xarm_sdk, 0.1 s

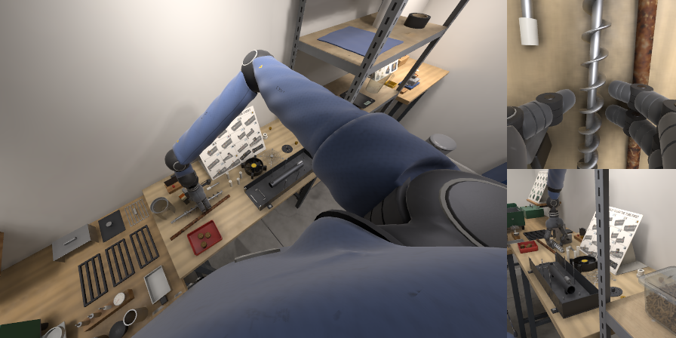R 584 68 862, -1 0 -100, -98 -21 1, 35, tips 0 -30 176, 15 28 178, -15 28 178. Base. Head -24 55. Camera 125 -32 1727, 52 -23 -82, -41 -91 0
arm.set_servo_cartesian([583.6, 67.8, 862.3, 179.6, -0.1, -77.8])
arm.set_gripper_position(197)
arm.move_thumb(0.0, -30.0, 176.3)
arm.move_index(15.2, 28.1, 177.8)
arm.move_middle(-15.2, 27.7, 177.8)
base.move(0.0, 0.0, 0.0)
head.move(-23.9, 54.8)

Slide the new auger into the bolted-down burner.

arm.set_servo_cartesian([583.6, 67.4, 863.2, 179.7, -0.1, -77.8])
arm.set_gripper_position(176)
arm.move_thumb(0.0, -26.0, 176.3)
arm.move_index(15.2, 24.0, 177.8)
arm.move_middle(-15.2, 24.8, 177.6)
